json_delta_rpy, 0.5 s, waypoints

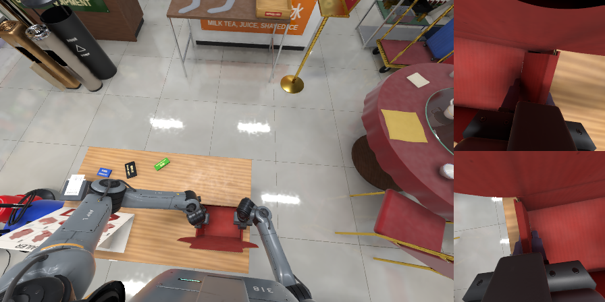R 148 -81 826, -43 -1 -90, -2 100 0, 13. L 154 138 824, -16 0 -99, -1 100 0, 38. Base. Head 6 69. Camera 216 5 1768, 36 4 -93, 10 -100 0

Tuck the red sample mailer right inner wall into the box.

{"right": {"position": {"x": -0.4, "y": 0.8, "z": -0.1}, "rotation": {"roll": -0.1, "pitch": 0.6, "yaw": -0.2}, "grip": 0.00}, "left": {"position": {"x": -2.2, "y": 6.8, "z": -1.7}, "rotation": {"roll": -0.3, "pitch": 1.5, "yaw": -0.1}, "grip": 0.00}, "base": {"forward": -0.1, "left": 0.0, "turn_left": 0.0}}
